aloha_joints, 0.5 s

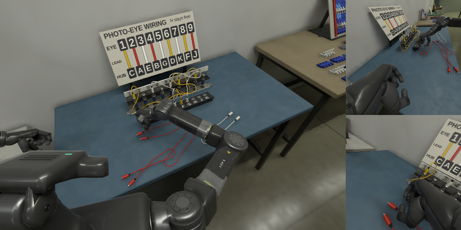R joints 70 49 -62 104 71 -54 29, 538 -121 68, -1 32 -95, 89 44 14, 9, tips 17 30 106, 18 64 108, 6 43 74, -10 40 66, -22 39 59. L joints 87 76 -70 104 120 -67 0, 432 269 162, -27 -39 -88, -82 57 0, 8, tips 17 -30 106, 18 -64 108, 6 -43 74, -10 -40 66, -21 -40 59. Torso joints 243. Base. Camera -78 -198 785, 67 -10 -74, -21 -98 -6
[1.523, 1.318, -1.230, 1.811, 2.095, -1.168, -0.006, 0.09, 0.017, -0.030, 0.106, 0.018, -0.064, 0.108, 0.006, -0.043, 0.074, -0.010, -0.040, 0.066, -0.021, -0.040, 0.059, 1.213, 0.848, -1.088, 1.811, 1.239, -0.943, 0.512, 0.09, 0.017, 0.030, 0.106, 0.018, 0.064, 0.108, 0.006, 0.043, 0.074, -0.010, 0.040, 0.066, -0.022, 0.039, 0.059, 0.243, 0.000, 0.000, 0.000]

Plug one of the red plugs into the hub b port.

[1.522, 1.318, -1.230, 1.811, 2.095, -1.167, -0.006, 0.09, 0.017, -0.029, 0.107, 0.018, -0.064, 0.108, 0.006, -0.043, 0.074, -0.010, -0.041, 0.065, -0.021, -0.040, 0.059, 1.123, 0.843, -1.077, 1.745, 1.312, -0.914, 0.618, 0.09, 0.016, 0.030, 0.106, 0.018, 0.064, 0.108, 0.006, 0.043, 0.074, -0.010, 0.041, 0.065, -0.021, 0.039, 0.059, 0.243, 0.000, 0.000, 0.000]
